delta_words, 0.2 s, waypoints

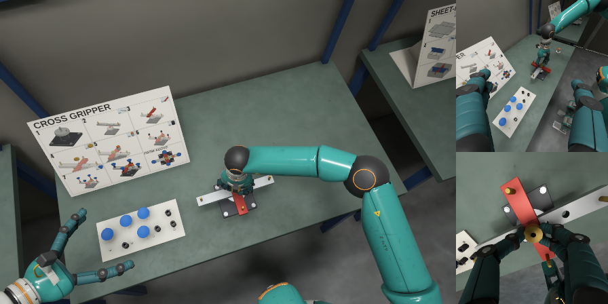R 31 1009 331, -1 100 1, 100 1 -9, 19, tips 0 -18 145, 12 20 146, -12 17 146. L -254 705 117, 58 48 66, 75 2 -66, 126, tips 0 75 145, 12 -74 147, -12 -74 147. Base. Camera 1108, 1 91 41, 100 -1 0

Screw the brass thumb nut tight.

R away 2 cw 28 tipleft 1 close 14t500515494i500487496m500491497 L right 0 B500500500
